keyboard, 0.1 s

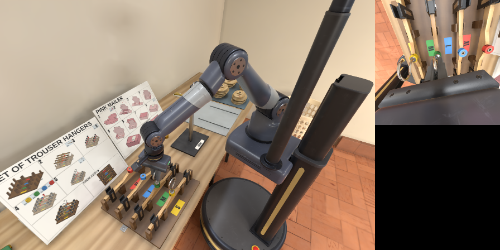R -103 624 473, -1 100 0, -94 -1 34, 5. Base. Camera 776, 2 60 80, 100 -4 0

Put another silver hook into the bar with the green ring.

> e1 z29
